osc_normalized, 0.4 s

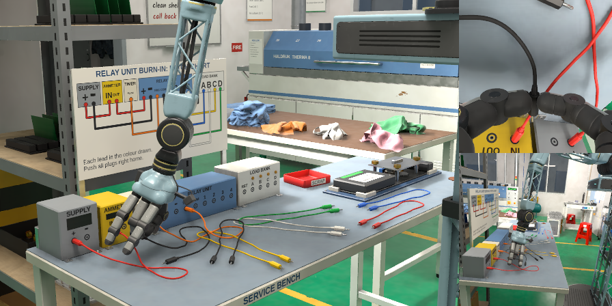R 653 392 54, 20 26 -94, -46 87 14, 4, tips 0 -16 158, 30 108 171, 0 12 161, -30 94 177. Base. Camera -629 1091 571, 78 -59 -21, -61 -79 -1

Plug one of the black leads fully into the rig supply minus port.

[-0.025, -0.125, -0.210, -0.016, -0.023, 0.080, 1.00, 0.000, 0.019, -0.012, 0.000, 0.000, 0.000, 0.000, -0.013, -0.013, 0.000, 0.000, 0.000, 0.000, 0.000, 0.000]
